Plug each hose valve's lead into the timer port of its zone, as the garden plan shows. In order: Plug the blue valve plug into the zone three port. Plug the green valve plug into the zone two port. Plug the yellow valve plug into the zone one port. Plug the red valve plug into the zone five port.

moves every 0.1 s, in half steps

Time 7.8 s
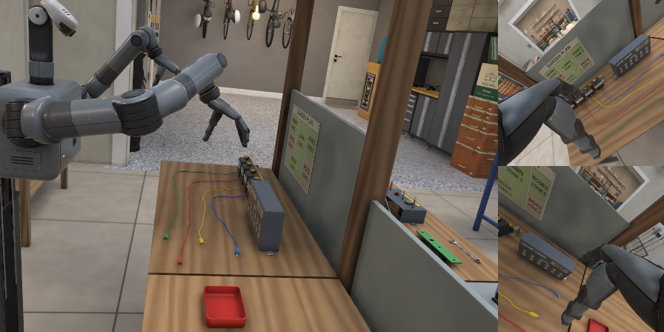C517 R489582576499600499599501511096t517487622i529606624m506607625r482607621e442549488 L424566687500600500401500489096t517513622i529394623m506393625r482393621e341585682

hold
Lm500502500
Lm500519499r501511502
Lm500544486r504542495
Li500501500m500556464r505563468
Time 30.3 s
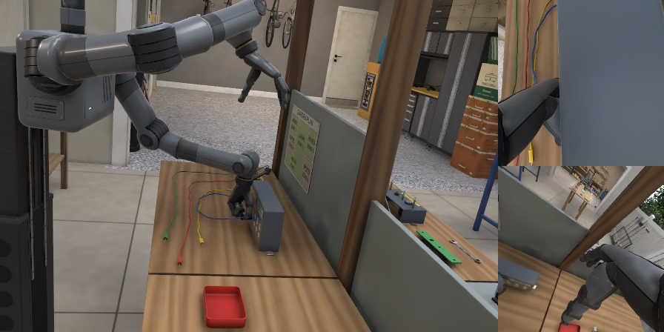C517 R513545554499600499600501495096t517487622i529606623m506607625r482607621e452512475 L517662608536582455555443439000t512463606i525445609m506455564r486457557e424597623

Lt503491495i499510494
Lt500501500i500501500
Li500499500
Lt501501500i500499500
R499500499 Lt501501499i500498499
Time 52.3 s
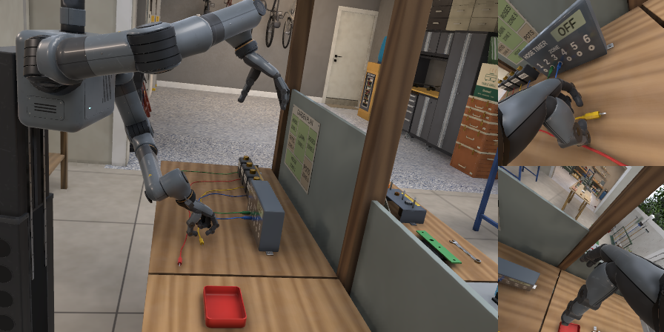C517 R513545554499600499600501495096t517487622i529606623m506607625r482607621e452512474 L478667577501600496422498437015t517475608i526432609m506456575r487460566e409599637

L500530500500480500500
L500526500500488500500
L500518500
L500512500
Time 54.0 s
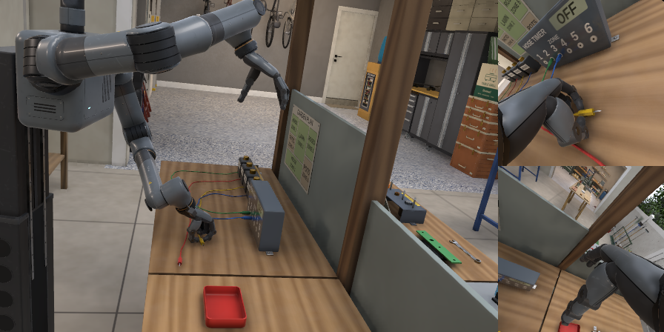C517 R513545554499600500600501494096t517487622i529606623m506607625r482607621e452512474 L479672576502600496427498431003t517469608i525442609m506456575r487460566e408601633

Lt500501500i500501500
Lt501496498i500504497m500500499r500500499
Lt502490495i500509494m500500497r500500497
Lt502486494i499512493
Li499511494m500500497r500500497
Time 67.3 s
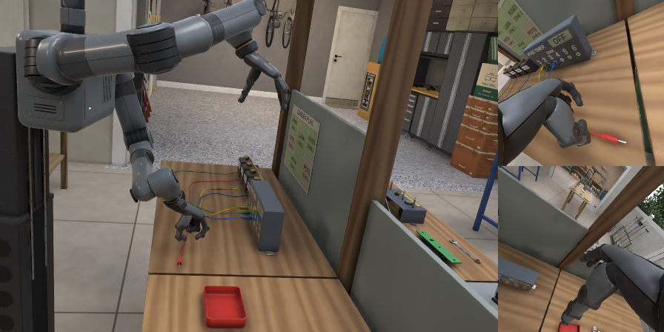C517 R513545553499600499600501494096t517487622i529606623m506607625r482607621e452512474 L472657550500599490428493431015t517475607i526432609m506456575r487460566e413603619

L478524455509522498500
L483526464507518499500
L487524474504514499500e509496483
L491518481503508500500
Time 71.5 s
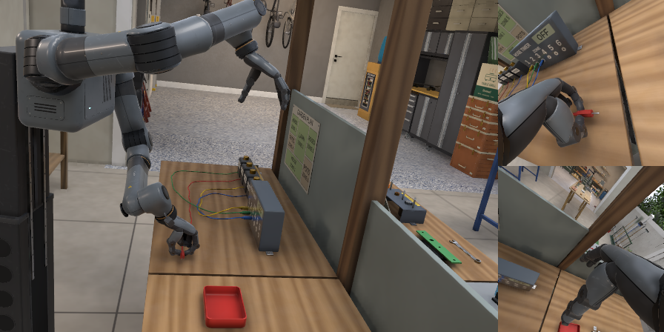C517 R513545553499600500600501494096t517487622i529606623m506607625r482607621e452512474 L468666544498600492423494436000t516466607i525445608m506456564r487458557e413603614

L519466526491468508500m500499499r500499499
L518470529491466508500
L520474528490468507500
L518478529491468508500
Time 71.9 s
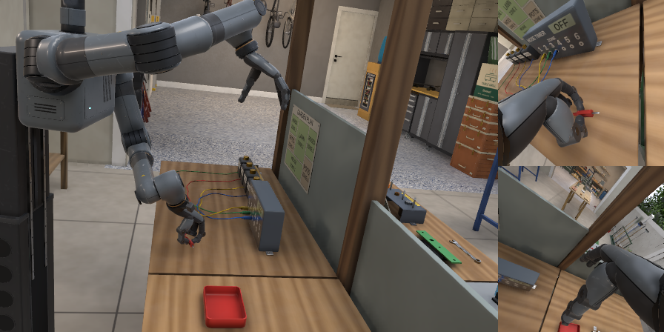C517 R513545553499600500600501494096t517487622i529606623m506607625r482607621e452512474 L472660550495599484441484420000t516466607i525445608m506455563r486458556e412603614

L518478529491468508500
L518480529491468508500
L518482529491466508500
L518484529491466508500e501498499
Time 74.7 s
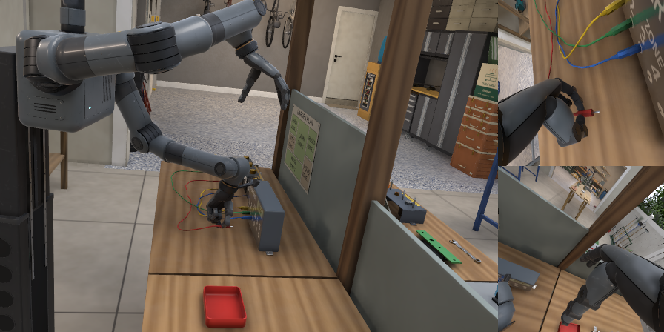C517 R513545553499600499600501494096t517487622i529606623m506607625r482607621e452512474 L495661583512585449559453434000t517466607i525445608m506455563r486458556e419600620

hold
L500498500
hold
L513500502
L527502503500500497500
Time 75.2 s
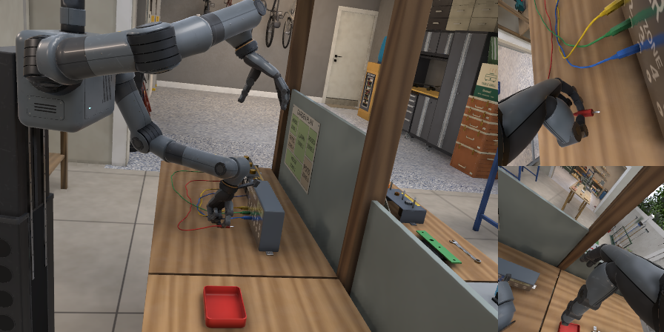C517 R513545553499600499600501494096t517487622i529606623m506607625r482607621e452512474 L496661583512585449558453434000t517466607i525445608m506455563r486458556e420599619

L540502502500502497500
L544502504500502497500
L549500504500502497500
L551502505
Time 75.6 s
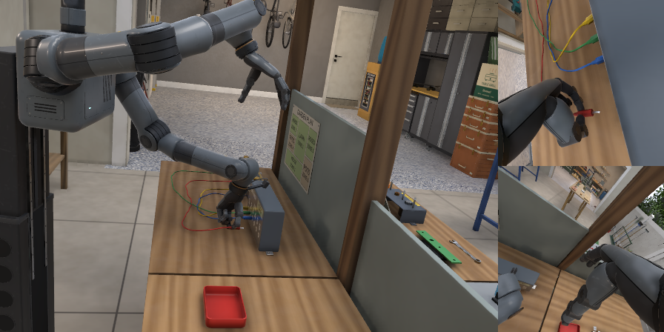C517 R513545553499600499600501494096t517487622i529606623m506607625r482607621e452512474 L505661584513585449556452433000t517466607i525445608m506455563r486458556e428595617

L544500506500500497500
L532500506
L522498504
L515498502
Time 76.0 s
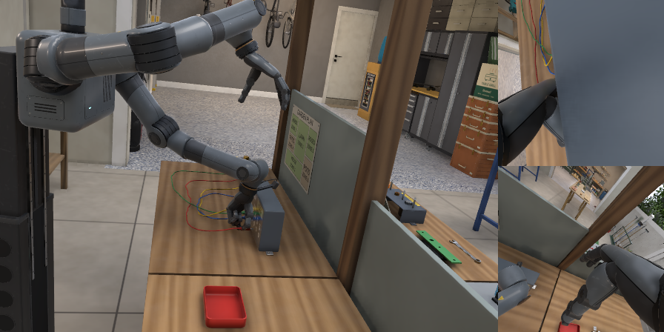C517 R513545553499600499600501494096t517487622i529606623m506607625r482607621e452512474 L513661585514585449556451433000t517466607i525445608m506455563r486458556e435591614

L511500501
L510500502
L511498501
L510498502
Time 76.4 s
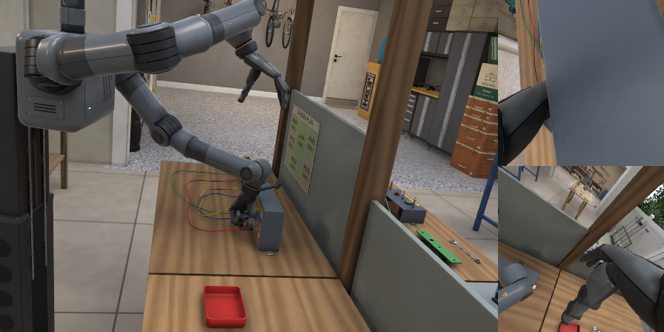C517 R513545553499600499600501494096t517487622i529606623m506607625r482607621e452512474 L515661585513585449556451433000t517466607i525445608m506455563r486458556e437589613

L514498501
L517498501
hold
hold
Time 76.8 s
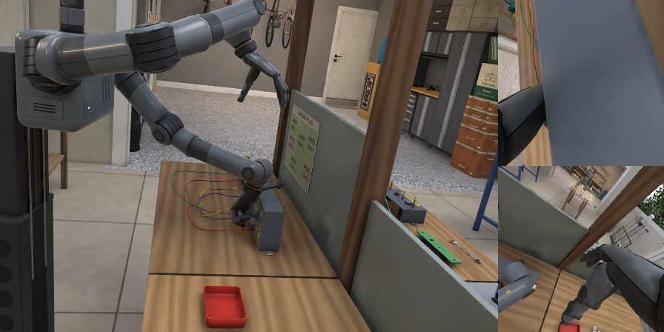C517 R513545553499600499600501494096t517487622i529606623m506607625r482607621e452512474 L517661585514585449556451433000t517466607i525445608m506455563r486458556e438588612

hold
hold
L507498502502498496500t505485493i499515490
L510498502502494490500t506480489i499519486
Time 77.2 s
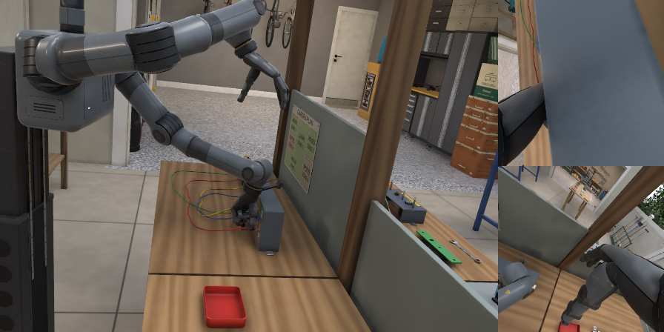C517 R512545553499600500600501494096t517487622i529606623m506607625r482607621e452512474 L517661585515585450556451433000t517466607i525444608m506455563r486458556e438588613

L513498502502492487500t506479488i498520485
L513498499502494487500t506478488i498522484
L516496499502494487500
L518496499501494489500
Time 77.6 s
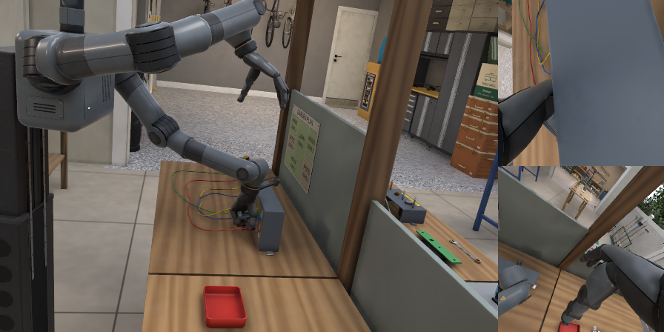C517 R512545553499600499600501494096t517487622i529606623m506607625r482607621e452512474 L518661586523584452555448435000t516464606i525444609m506455563r486458556e434591614

L523496498502496490500
L526494498502496490500
L527492497500496492500
L529492496500498492500t506480488i498522484
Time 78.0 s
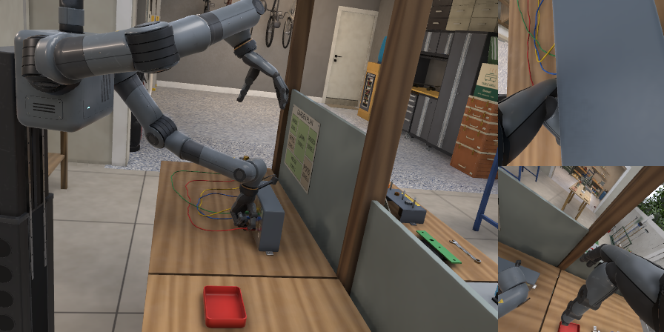C517 R512544554500600499600500494096t517487622i529606623m506607625r482607621e452512474 L519661586531583454555445438000t514463606i525444609m506455563r486458556e433592614

hold
L524492497500500494500
hold
hold
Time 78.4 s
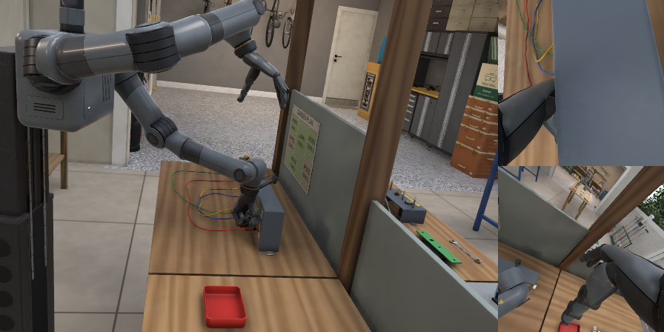C517 R512545554499600499600501494096t517487622i529606623m506607625r482607621e452512474 L521661586533583455555444438000t512462606i525444609m506455563r486458556e433592614

L517492492
L520492493
L523492493500500494500
hold
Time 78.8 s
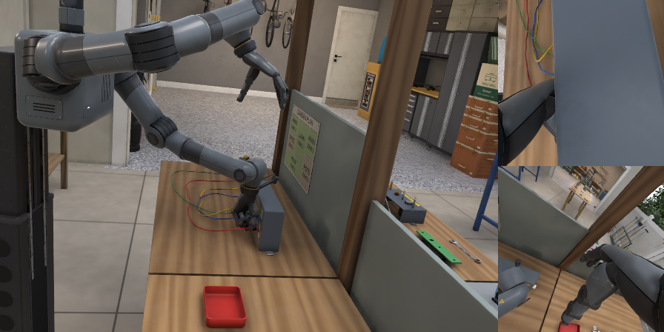C517 R512544554500600499600500494096t517487622i529606623m506607625r482607621e452512474 L521661586534583455555444438000t512461606i525443609m506455563r486458556e433592614

L522492491500502494500e510494505
L515492492
L507494493
L502496493
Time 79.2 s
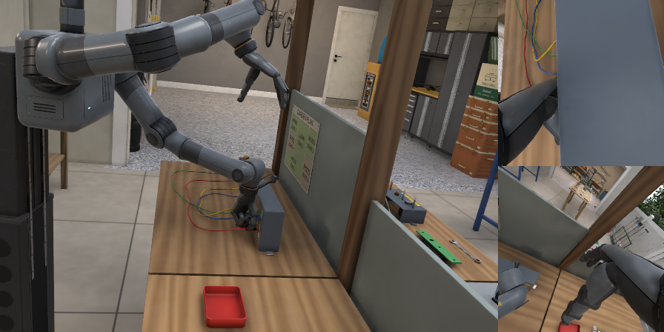C517 R513545554499600499600501494096t517487622i529606623m506607625r482607621e452512474 L521661586535582455554443438000t512461606i525443609m506455563r486458556e432593616

L496496493
L493498493
hold
hold
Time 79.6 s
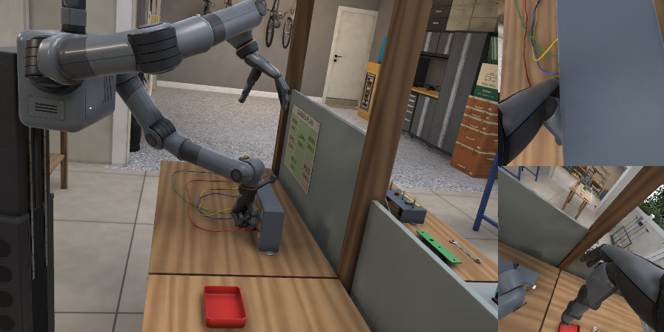C517 R513545554499600499600501494096t517487622i529606623m506607625r482607621e452512474 L520661586536582455554443438000t513462606i525444609m506455563r486458556e431594616

L499498499500500500500
hold
hold
hold
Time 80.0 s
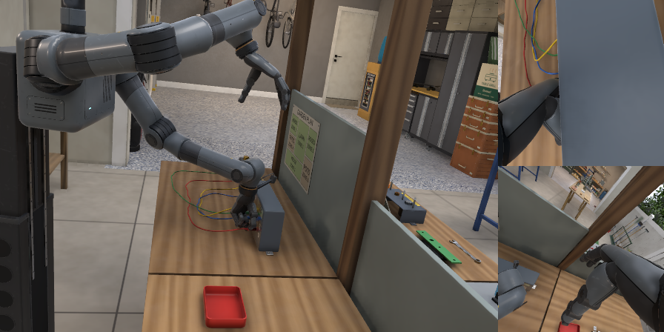C517 R513545553499600499600501494096t517487622i529606623m506607625r482607621e452512474 L520661586536582455554443438000t513462606i525444609m506455563r486458556e431593616

L500500500
hold
L499498499
hold
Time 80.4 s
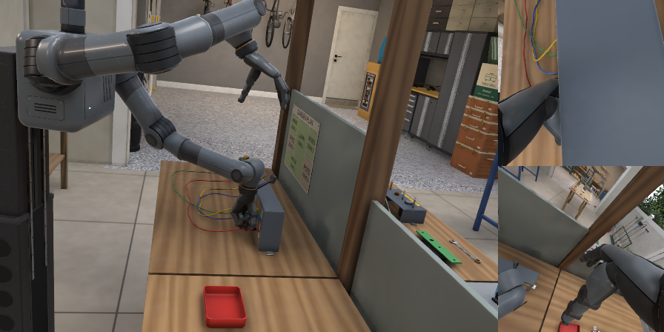C517 R513545553499600499600501494096t517487622i529606623m506607625r482607621e452512474 L520661587536582455554443438000t512462606i525444609m506455563r486458556e431593616

Li498521485
L499498499500500500500t504491495i499511494
Lt500501500i500501500
Li500499500
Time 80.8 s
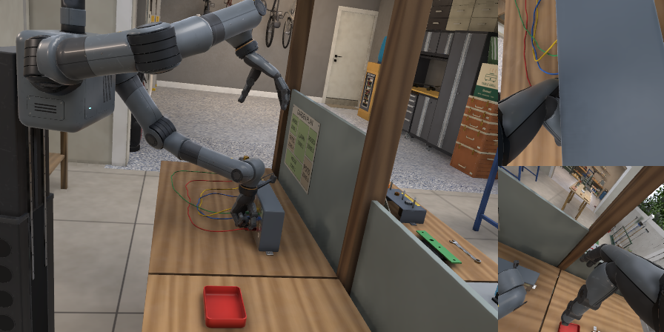C517 R513545554499600499600501494096t517487622i529606623m506607625r482607621e452512474 L520661587535582455554443438000t512464607i525443610m506455563r486458556e431593616

Lt500501500i500498500
Lt500501499i500498499
R500500497 Lt500503499i500498499
Lt503510501i501492499m500501505r500501504
Lt504508502i501491500m500502507r500501505
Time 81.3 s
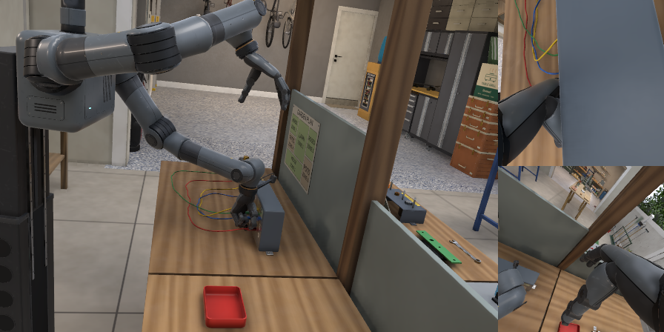C517 R513545553499600499600501494096t517487622i529606623m506607625r482607621e452512474 L520661586535582455554443438004t512467606i525439609m506455564r487458557e431593616

Lt504506501i501494500m500502507r500500506
R499500501 Li500499500m500500506r500501506
L494492500t502501500m500499505r500501505
L485482495501502499500t501502500i500499500
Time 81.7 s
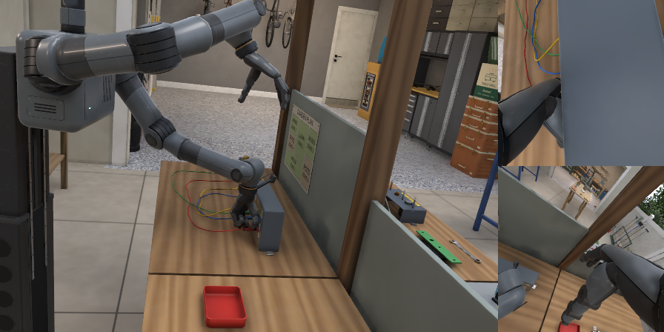C517 R513545553499600500600501494096t517487622i529606623m506607625r482607621e452512474 L520661586535582455554443438012t516473607i526434609m506457573r487459565e431594617

L476468492503510500500
R499498501 L468456491506520503500i500499500r500500501
L465456494508528503500t500502500i500498500
L469462496511532503500i500499500
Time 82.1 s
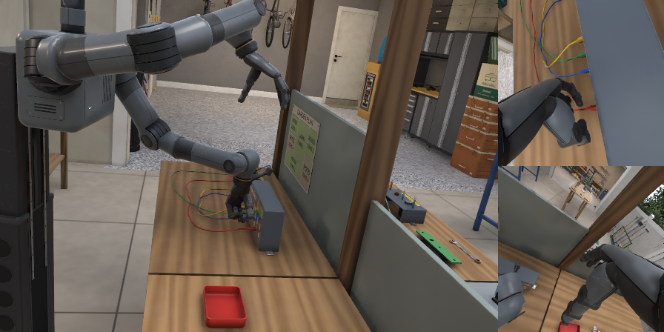C517 R513545553499600500600501494096t517487622i529606623m506607625r482607621e452512474 L513653585529584454545446429014t517475607i526432609m506456575r487459566e426596620

L473470494510534505500t500503500i500497500
L478474493510536505500t500501501i500499500
L478478496510536505500t500503501i500498500
L478478496510534505500t500501500e503492521
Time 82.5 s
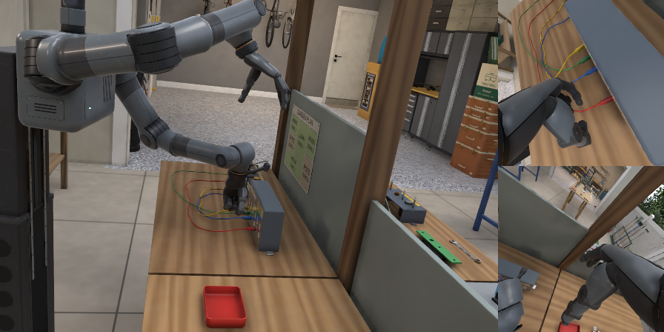C517 R513545553499600500600501494096t517487622i529606623m506607625r482607621e452512474 L507647584514588455526453416018t517477608i526430609m506456575r487459567e425596624

L479478495511534503500t500502500i500498500e506492522
L481480493511534503500i500499500
L479482495510534505500t500503500i500498500
L479482495510534505500t500501500i500499500
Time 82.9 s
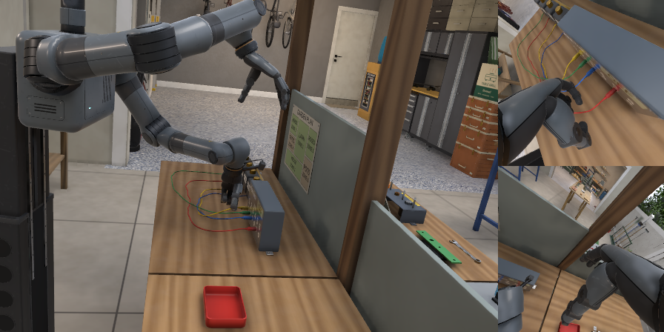C517 R513545553499600499600501494096t517487622i529606623m506607625r482607621e452512474 L502643583501592461504461408021t517479608i526428609m506456575r487459567e426594628

L479482495510534505500t500502500i500498500
L481482493511534503500i500499500
R499500499 L481482493511534503500t500502500i500498500
L481482493510534505500t500501500i500499500
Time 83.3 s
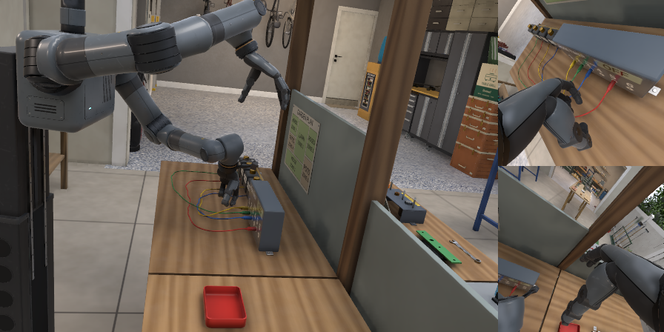C517 R513545553499600499600501494096t517487622i529606623m506607625r482607621e452512474 L497639582489595470481469407023t517481608i526426609m506456575r487459567e427593631

R500500500 L483484496510530505500t500502500i500498500
L486488496508524503500i500499500e508488515
L489492497506516503500
L493494498503510503500
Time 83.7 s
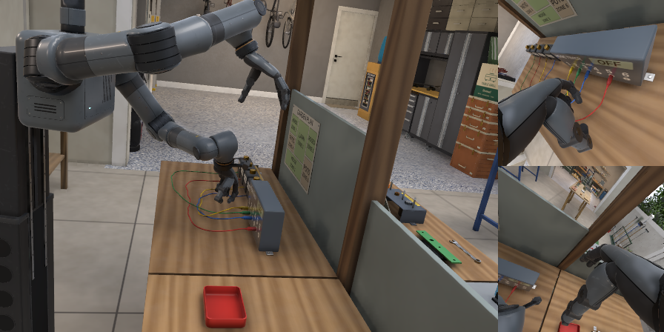C517 R513545553499600500600501494096t517487622i529606623m506607625r482607621e452512474 L493636582482596479465474410026t517483608i527425609m506456575r487459567e428591633

L496496498501506501500
hold
hold
hold
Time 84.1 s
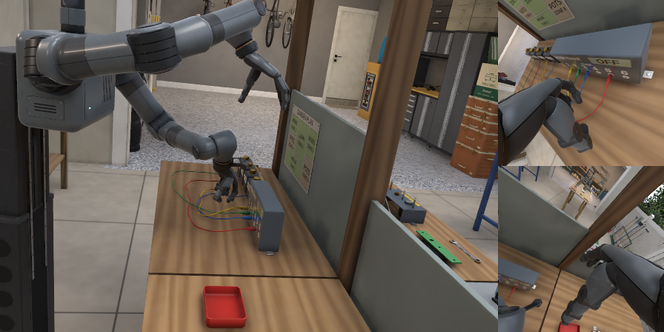C517 R513545553499600499600501494096t517487622i529606623m506607625r482607621e452512474 L493636581481596480462474411026t517483608i527425609m506456575r487459567e429591634

hold
hold
hold
hold
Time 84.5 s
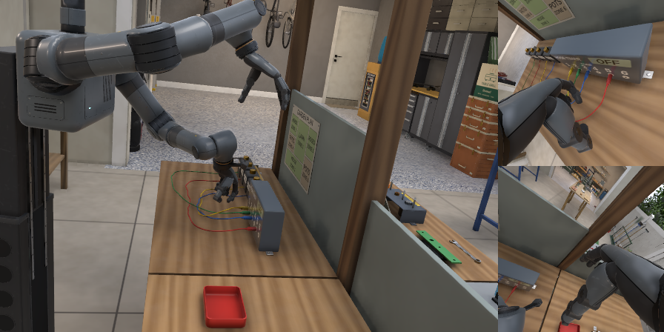C517 R513545553499600499600501494096t517487622i529606623m506607625r482607621e452512474 L493636581481596480462474411026t517483608i527425609m506456575r487459567e429591634

hold
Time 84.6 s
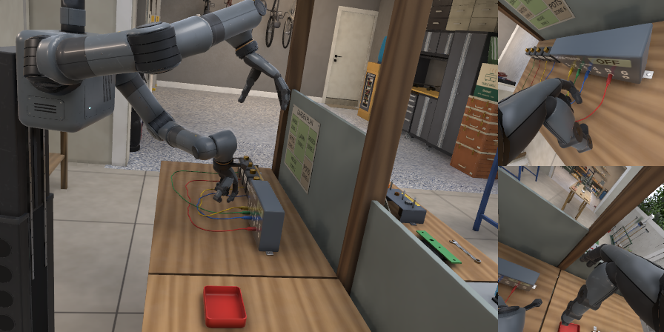C517 R513545553499600499600501494096t517487622i529606623m506607625r482607621e452512474 L493636581481596480462474411026t517483608i527425609m506456575r487459567e429591634

hold
hold
hold
hold
L500500500
done
